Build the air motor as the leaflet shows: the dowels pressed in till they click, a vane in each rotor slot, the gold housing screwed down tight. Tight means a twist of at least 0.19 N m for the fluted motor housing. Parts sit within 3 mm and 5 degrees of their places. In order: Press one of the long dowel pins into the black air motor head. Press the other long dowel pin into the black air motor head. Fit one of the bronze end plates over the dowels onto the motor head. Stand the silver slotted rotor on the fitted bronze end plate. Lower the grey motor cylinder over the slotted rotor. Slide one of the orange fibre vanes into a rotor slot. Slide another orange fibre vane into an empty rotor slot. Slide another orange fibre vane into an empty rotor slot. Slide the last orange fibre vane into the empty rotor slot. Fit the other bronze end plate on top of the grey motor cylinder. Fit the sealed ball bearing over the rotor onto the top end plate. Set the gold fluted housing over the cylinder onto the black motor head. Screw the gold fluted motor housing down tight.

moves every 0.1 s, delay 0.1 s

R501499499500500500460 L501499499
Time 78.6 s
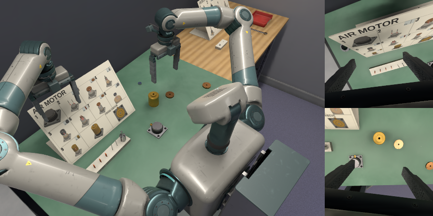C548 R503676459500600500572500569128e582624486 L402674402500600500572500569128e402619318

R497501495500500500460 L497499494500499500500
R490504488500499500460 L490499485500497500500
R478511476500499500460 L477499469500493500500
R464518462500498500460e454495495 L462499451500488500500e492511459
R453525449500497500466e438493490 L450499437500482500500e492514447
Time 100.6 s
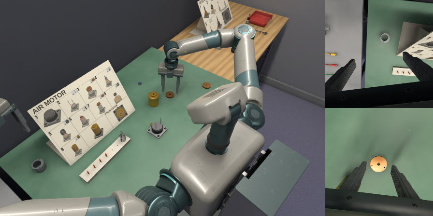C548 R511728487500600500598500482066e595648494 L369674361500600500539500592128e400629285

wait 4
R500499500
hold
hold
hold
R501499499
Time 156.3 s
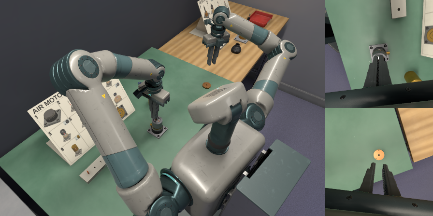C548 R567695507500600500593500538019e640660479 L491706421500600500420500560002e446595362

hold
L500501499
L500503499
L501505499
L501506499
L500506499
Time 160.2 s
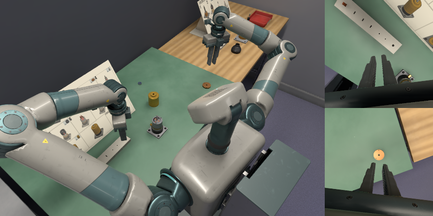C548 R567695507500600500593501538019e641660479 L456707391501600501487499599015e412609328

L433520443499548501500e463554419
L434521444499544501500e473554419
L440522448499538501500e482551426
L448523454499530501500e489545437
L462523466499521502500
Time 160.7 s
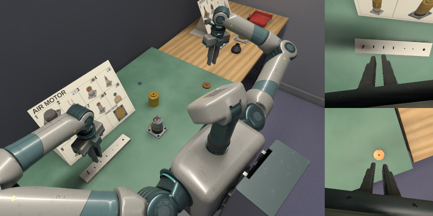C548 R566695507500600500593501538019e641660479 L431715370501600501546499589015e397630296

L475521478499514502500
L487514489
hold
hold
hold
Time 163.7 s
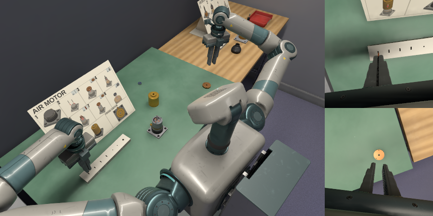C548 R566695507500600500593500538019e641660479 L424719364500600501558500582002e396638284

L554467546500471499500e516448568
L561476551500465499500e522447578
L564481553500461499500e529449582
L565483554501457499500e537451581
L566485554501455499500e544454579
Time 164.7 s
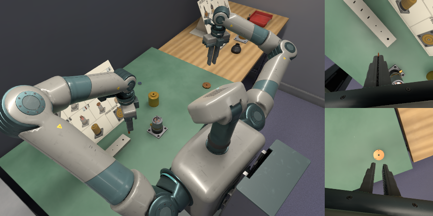C548 R567695507500600500593500538019e641660479 L468701403499600499463501593002e423600339

L564488555502463499500e568481555
L560495550502469499500
L552502544502476499500
L535513529501484499500
L519521516
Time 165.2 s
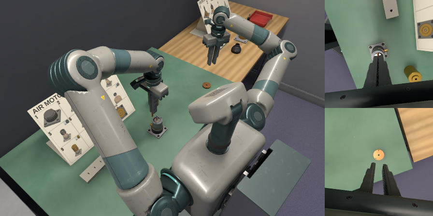C548 R567695507500600500593500538019e640660479 L492698423500600499424500565002e448593361

L507523506
L501519501501499500500
L500512499
hold
hold
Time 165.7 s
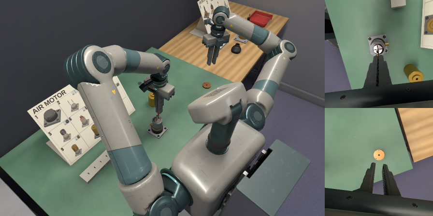C548 R566695507500600500593500538019e640660479 L496705428500600499419500559002e452595368

hold
hold
L499501498
L499503498
L500505498
L500506498
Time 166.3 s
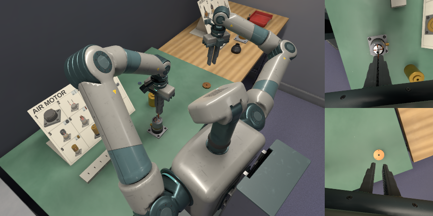C548 R567695507500600500593500538019e640660479 L496706428500600500419500559002e453596368

L500506498
L500506499
hold
hold
hold
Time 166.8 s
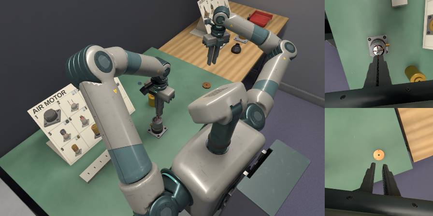C548 R567695507500600500593500538019e640660479 L496709428500600500419500559002e453596370

hold
L500505498
L500510498
L500513498
L500512499
hold
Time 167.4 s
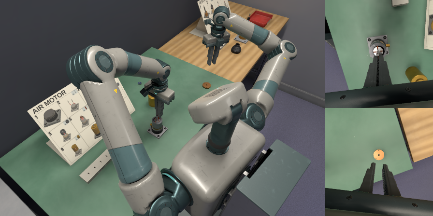C548 R567695507500600500593500538019e640660479 L496711428500600499419500559002e453597371

hold
L500501498
hold
hold
hold
L500499498500500500510
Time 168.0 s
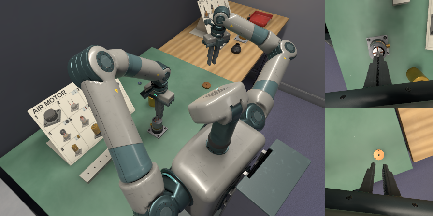C548 R567695507500600500593500538019e640660479 L496713428500600500419500559002e453598372

L500499498500500500507e502499501
hold
hold
hold
hold
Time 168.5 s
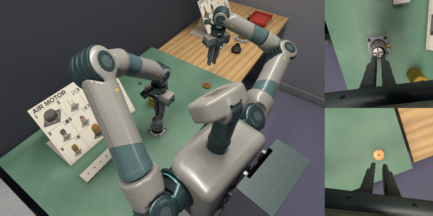C548 R567695507500600500593500538019e640659479 L496713427500600500419500559012e453598372

hold
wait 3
R500505499500505500540 L500483499
R500512499500512500540 L497467497
R500522498500524500536 L484456488
R500529498500535500500 L468455476
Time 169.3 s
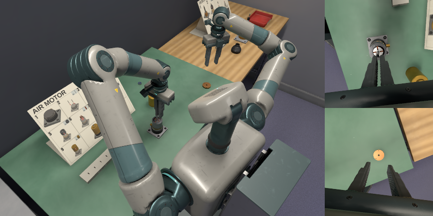C548 R567697507500600500594500534059e641660479 L496710428500600500419500559007e453596370

R500532498500545500500 L450465463e461487446
R499534499500550500500 L438476454e454492439
R499533498500553500500 L431487449e451498436
R500533499501554500500 L428493447500500500500e450505434
R500533499501555500500 L428496446e451510432
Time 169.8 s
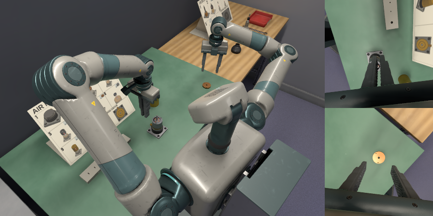C548 R566709507500600500597500478066e643664478 L478697415500600500419500559007e438592349

R500533499500554500500 L428497446e454514430
R500533498500550500500 L428497446e453523428
R500532498500544500500 L428497447e451534428
R500527499501535500500 L432498450e455538432
R500521499500525500500 L439499455e458544440
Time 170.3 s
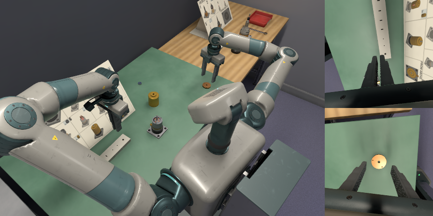C548 R566723507500600500560500420066e645668477 L450695394501600501420500559007e419598320

R500513499 L453499464e469536454
R500507499500507501500 L466499474
L480499484
hold
hold
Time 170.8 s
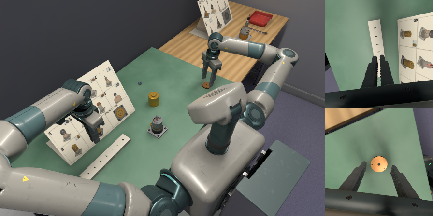C548 R566729507500600500541500409066e646669477 L432695381501600501419500559007e408611301

hold
hold
R500505498
R501513498
R501519498
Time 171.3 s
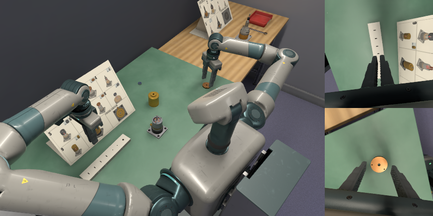C548 R566730507500600500540500409066e646669477 L432695380500600500419500559007e407611300

R500521499
R500515499
hold
hold
hold
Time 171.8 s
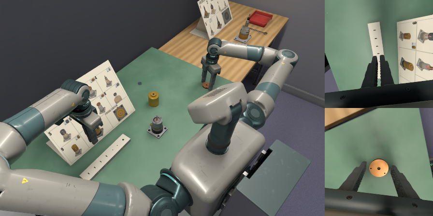C548 R566736507500600500540500409066e646670476 L432695380500600500419500559007e407611300

hold
R500499499500500500460
R500499499500500500460
R500499499500500500460
R500499498501500500490
R500499498501500500490
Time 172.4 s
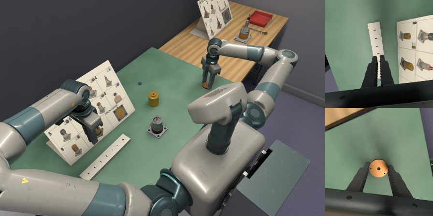C548 R566736507500600500540500409049e646670476 L432695380500600500419500559007e407611300

R500499498500500500490
hold
R500499499
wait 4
R500495499
R499489497501499500500
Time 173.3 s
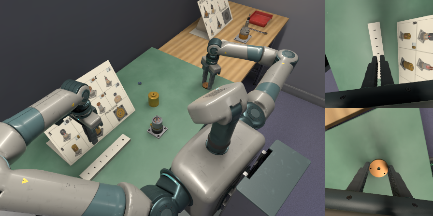C548 R566736507500600500540500409049e646670476 L432695380500600500419500559007e407611300

R492477490501493500500
R483466480501485500500
R469462464500475499500e479480514
R457463451500466499500e470473519
R448469441500457499500
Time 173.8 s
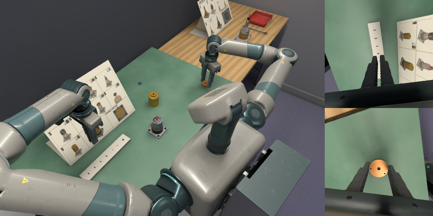C548 R562728502499600501552501414049e644668478 L432695380500600500419500559007e407611300

R445473437499451499500
R445477436499447500500
R445479436499445500500e441467524
R447481437499444500500e436465521
R447481438499444500500e430464518
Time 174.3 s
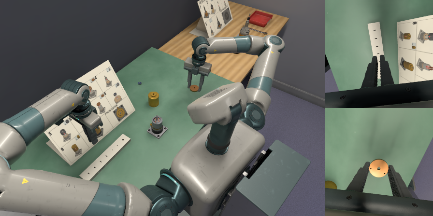C548 R542718479500600501592500462049e626656487 L431695380500600500419500559007e407612300

R447481439499443500500e426466515
R447480438498443500500e421468511
R446480437499443500500e415468506
R444480435499444500500e410471502
R443480434499447500500e406473496
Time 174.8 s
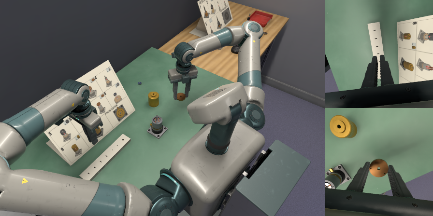C548 R521710456500600501593499536049e597642492 L431695380500600500419500559007e407611300

R443481434499451500500e405478490
R446484438499458500500e412481485
R452488444499465500500e422486483
R464495457499475500500e440493485
R475501470499484500500e458499490
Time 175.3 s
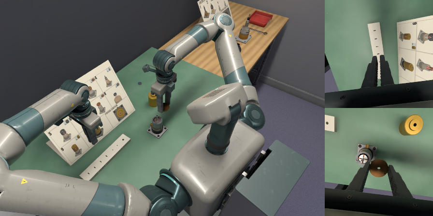C548 R500704432501600501553498585049e562632488 L431695380500600500419500559007e407611300

R487504483
R494503492499496501500
hold
hold
hold
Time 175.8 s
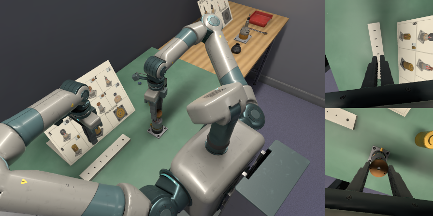C548 R493705424501600500540499591049e551631485 L431695380500600500419500559007e407611300

hold
hold
R502499500
L501499500
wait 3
R501501500
R501503500
R502505500
R502506499
